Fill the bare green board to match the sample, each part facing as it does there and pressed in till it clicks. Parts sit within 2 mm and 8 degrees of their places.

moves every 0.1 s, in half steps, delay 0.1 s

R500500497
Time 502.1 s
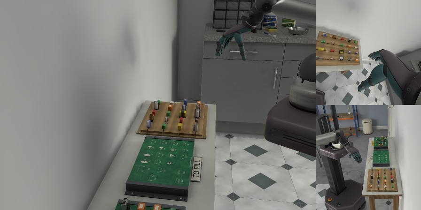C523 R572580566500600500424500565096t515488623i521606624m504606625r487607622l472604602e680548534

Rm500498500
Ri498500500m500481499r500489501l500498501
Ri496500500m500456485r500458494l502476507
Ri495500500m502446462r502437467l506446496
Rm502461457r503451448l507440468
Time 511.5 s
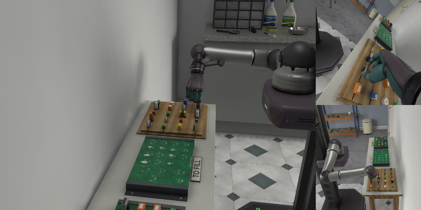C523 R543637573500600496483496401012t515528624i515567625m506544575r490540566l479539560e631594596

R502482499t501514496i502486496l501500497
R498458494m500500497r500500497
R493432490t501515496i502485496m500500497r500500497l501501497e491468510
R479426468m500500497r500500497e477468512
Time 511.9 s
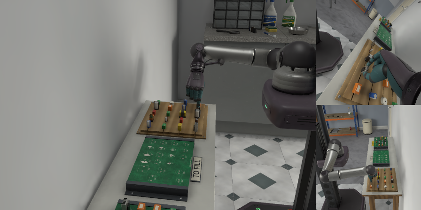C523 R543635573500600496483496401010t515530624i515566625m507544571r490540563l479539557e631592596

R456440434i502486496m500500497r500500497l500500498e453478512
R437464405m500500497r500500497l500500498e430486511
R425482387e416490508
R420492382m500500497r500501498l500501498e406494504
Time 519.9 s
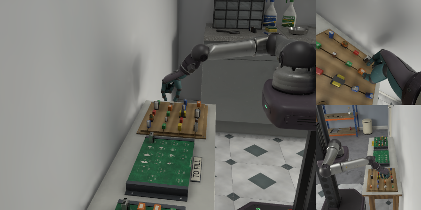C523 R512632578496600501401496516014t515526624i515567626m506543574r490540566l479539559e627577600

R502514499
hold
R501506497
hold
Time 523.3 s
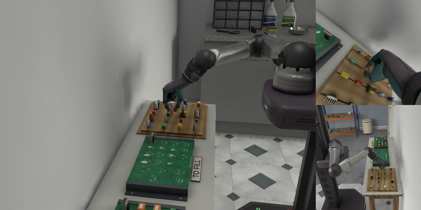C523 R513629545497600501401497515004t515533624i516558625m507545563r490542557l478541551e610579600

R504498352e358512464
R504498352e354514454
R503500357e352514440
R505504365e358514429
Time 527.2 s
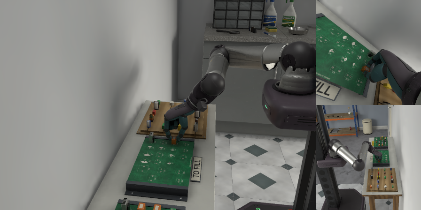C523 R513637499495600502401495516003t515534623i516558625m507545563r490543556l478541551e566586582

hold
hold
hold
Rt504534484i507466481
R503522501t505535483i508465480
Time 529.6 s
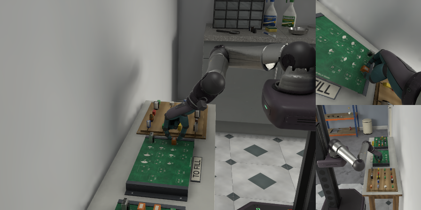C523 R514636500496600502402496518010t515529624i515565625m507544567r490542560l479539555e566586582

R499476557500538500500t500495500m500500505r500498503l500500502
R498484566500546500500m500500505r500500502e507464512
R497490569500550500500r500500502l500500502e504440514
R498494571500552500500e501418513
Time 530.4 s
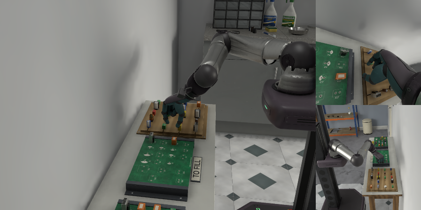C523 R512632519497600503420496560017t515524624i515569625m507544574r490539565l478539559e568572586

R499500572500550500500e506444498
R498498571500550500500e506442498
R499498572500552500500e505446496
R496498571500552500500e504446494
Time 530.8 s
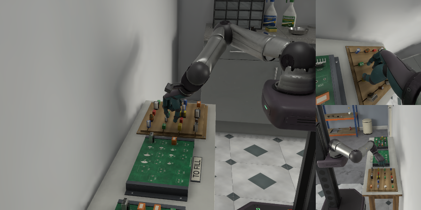C523 R512632532498600503443497582017t515524624i515570625m507544574r490540566l479539559e569562586

R497498573500552500500e503452492
R497498573500552500500e504464494
R497498573500550500500e507460495
R499500572500550500500e503466492
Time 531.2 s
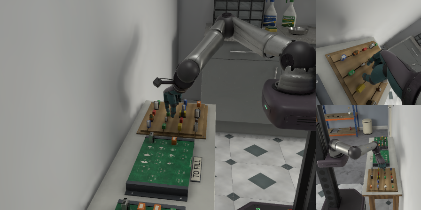C523 R511632542499600503466497594017t515524624i515570625m507544574r490540566l479539559e570554585

R496500571501550502500e502480495
R498502571502552499500e500482496
R499506568500550500500e499480494
R498510562500544500500
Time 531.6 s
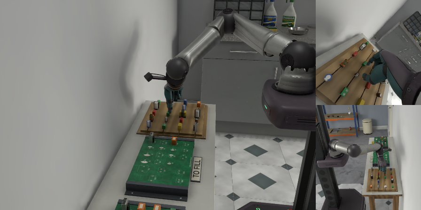C523 R510632554500600503494497600017t515524624i515570625m507544574r490540566l479539559e571550585

R499514548500534500500
R499518533500524500500
R499514518
R501510506
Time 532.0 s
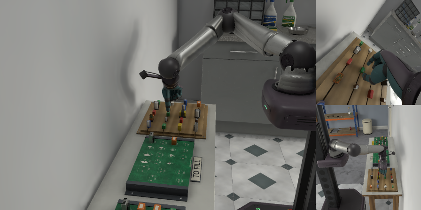C523 R510635563501600503516497599017t515524624i515570625m507544574r490540566l479539559e571549584

hold
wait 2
R502500499
hold
hold
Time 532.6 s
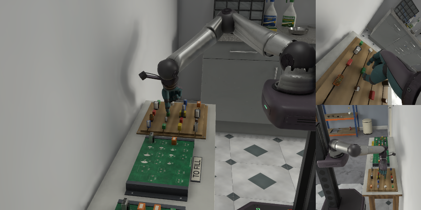C523 R510636564501600503517497598017t515524624i515570625m507544574r490540566l479539559e570549584

R502508499
R503516501501498502500
R503522501
R502524499t500504500i499497500
R502520499
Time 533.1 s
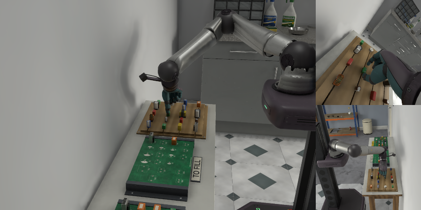C523 R510638564501600503517497598017t515524624i515570625m507544574r490540566l479539559e570550585

R500514500t500504500i500496500
Rt500503500i500496500
Rt500503500i500496500
Rt500503500i500496500
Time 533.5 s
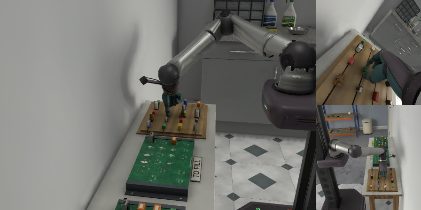C523 R510641564500600503517497599011t515529624i515565625m507544574r490540566l479539559e569552584

Rt500503500i500496500
Rt500501500i500498500
Rt501507498i501493498m500500499r500500499l500500499
R502492499t501513496i502487495m500500497r500500497l500500497
R502480499t501514495i502486495l501500497e502496499
R503460492500494500500t501515495i502485495m500500497r500500497e509482500
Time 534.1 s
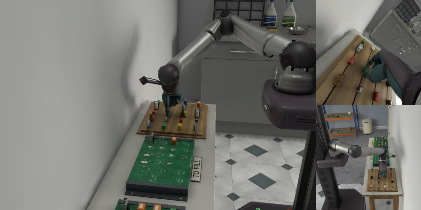C523 R510641564500600503517497599006t515532624i515562625m507544573r490540565l479539558e569552584

R502438480500486500500m500500497r500500497l501501498e513468499
R504434459500470500500m500500497l500500498e513456494
R504446435500450500500m500500497r500500497l500500498e506458489
R505468415502436499500m500500497l500500498e499466487
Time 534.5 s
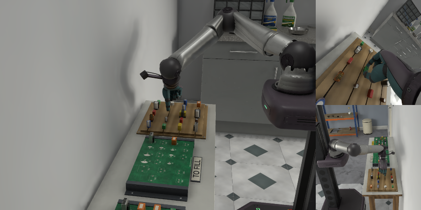C523 R510633561500600503510497599006t515532624i515561625m507544569r490540561l479540555e571547584

R504484404502428499500m500500497r500501497l500501498e495476489
R506494399500424500500e493482488
R506496399500424500500m500500497l500501498e494484492
R506498399500424500500r500501499e492488491
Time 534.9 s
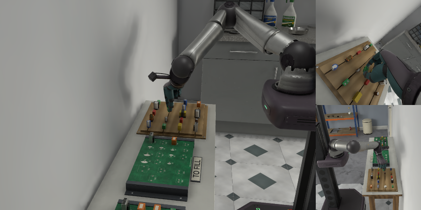C523 R510629547499600504473496596006t515532624i515561625m507544565r490541558l479540553e571543582

R506500399500424500500e492488491
R506500399500424500500m499501499r499501499l500501499e490494491
R506500399500424500500
R506498399500424500500
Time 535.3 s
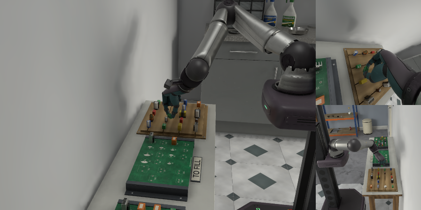C523 R511629531498600504435496576006t515532624i515561625m507544563r490541557l478541551e569541580

R506498399498424501500t502515496r500502499
R506498399498424501500e493498494
R507498401498422501500e493504494
R506500399500422500500e489504494
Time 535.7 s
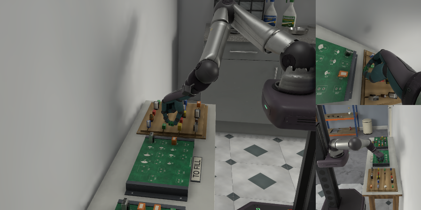C523 R511629517497600503412496547006t515532624i515561625m506545562r490543556l478542551e567539579

R506498399500424500500
R505498400500424500500
R505498402498424501500
R505498402498424501500
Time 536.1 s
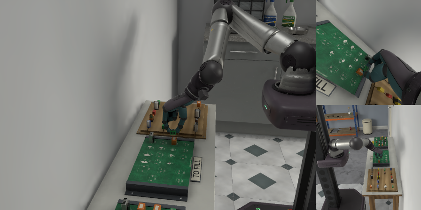C523 R512629498497600501400497501006t515532624i515562625m506545562r490543556l478542551e565540577

R505498402498424501500
R505498400498424501500
R505500400498424501500
R505498400498424501500
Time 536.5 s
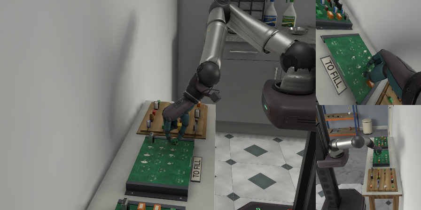C523 R513629482496600500409497459006t515532624i515562625m506545562r490543556l478542551e560538572

R505498402498424501500e461466434
R506498404500424500500e461454419
R503498407498428501500e459468422
R500498409498432501500e454520448
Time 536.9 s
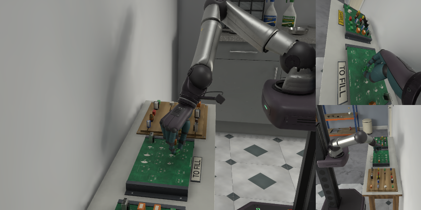C523 R514629466498600498434497425006t515532624i515562625m506545562r490543556l478542551e554533562

R500502410496432502500e446578476
R503508416498436501500e443618494
R507516430498446501500e450614491
R506520449498460501500e463594490
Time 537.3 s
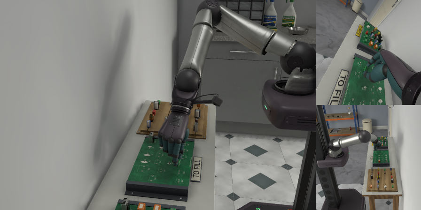C523 R513630452498600497466497406006t515532624i515562625m506545562r490543556l478542551e546540555

R505522472498476501500e478558490
R503518488
R504516498
R503512501
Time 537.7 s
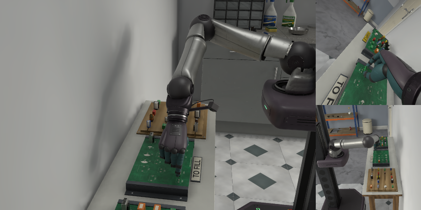C523 R514633445499600496483496402006t515532624i515562625m506545562r490543556l478542551e541552554

R503508501
hold
R501502502
hold
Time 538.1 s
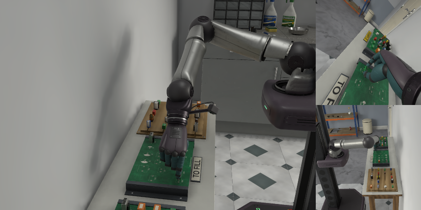C523 R514635445499600496483496402006t515532624i515562625m506545562r490543556l478542551e541553553

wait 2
R503498501
hold
R503500501502500499500
R503502501
R502506499502498499500
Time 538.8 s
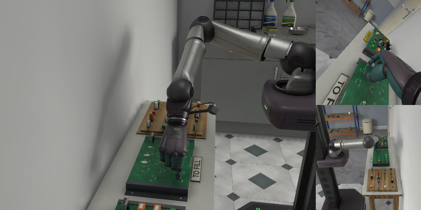C523 R514636445499600496483496402006t515532624i515562625m506545562r490543556l478542551e541553553

R502508499
R503510501
R503510501
R503508501
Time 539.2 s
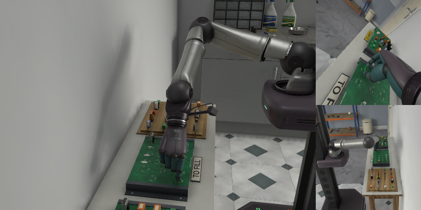C523 R514637445499600497484497401006t515532624i515562625m506545562r490543556l478542551e540554553

R503506501
hold
hold
Rt501510497i502491497
